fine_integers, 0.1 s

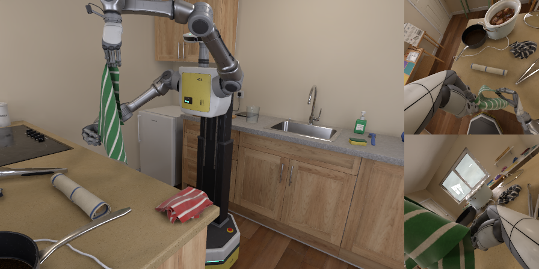R 708 -56 1076, 14 98 -17, 99 -14 -1, 0, tips 17 43 136, 26 56 136, 7 56 137, -11 52 132. L 663 5 1388, -33 -38 -86, -55 -67 50, 0, tips 17 -43 135, 26 -54 136, 6 -52 136, -11 -52 132. Base. Camera 1231 890 1400, -77 -58 -28, -61 79 4
70782,-5603,107562,-14477,-12538,-12116,0,1712,4295,13592,2610,5620,13626,661,5559,13696,-1148,5223,13165,66307,465,138846,24807,-8982,-2492,0,1719,-4302,13531,2574,-5446,13585,620,-5233,13616,-1122,-5179,13172,0,0,0

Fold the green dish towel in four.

70779,-5607,107568,-14472,-12540,-12113,0,1913,5750,13139,2347,4885,13380,658,4972,13441,-1148,5177,13154,66314,474,138849,24807,-8979,-2491,58,1920,-6115,12939,2240,-4301,13168,586,-4677,13323,-1122,-5174,13173,-6,-14,0
